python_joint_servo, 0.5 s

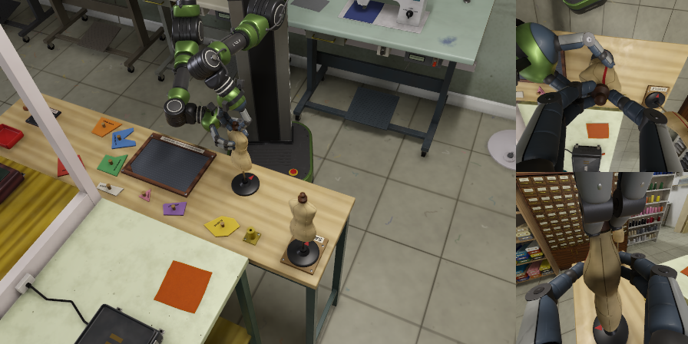R joints 2 23 59 83 -90 -2, 688 -26 240, 65 75 -17, 76 -66 0, 42, tips 0 -31 145, 12 29 146, -12 29 146. L joints -28 52 51 -41 -103 -95, 694 -24 306, -1 0 -100, 40 92 -1, 14, tips 0 16 144, 12 -16 146, -12 -14 145. Torso joints 816. Base. Camera 1709 183 1338, -62 -10 -78, -5 100 -8
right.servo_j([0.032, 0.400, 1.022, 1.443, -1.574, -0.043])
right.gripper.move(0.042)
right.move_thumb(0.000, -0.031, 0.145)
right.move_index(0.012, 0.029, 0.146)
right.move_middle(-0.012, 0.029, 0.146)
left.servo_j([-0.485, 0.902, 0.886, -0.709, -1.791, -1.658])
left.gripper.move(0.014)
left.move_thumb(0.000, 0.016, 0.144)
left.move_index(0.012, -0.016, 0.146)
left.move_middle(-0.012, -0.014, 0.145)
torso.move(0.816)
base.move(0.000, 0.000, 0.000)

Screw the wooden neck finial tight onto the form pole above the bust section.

right.servo_j([0.032, 0.400, 1.018, 1.442, -1.573, -0.045])
right.gripper.move(0.028)
right.move_thumb(0.000, 0.003, 0.132)
right.move_index(0.012, 0.000, 0.136)
right.move_middle(-0.012, 0.002, 0.137)
left.servo_j([-0.420, 0.672, 1.320, -0.241, -1.336, -2.808])
left.gripper.move(0.000)
left.move_thumb(0.000, -0.002, 0.136)
left.move_index(0.012, 0.000, 0.140)
left.move_middle(-0.012, -0.001, 0.140)
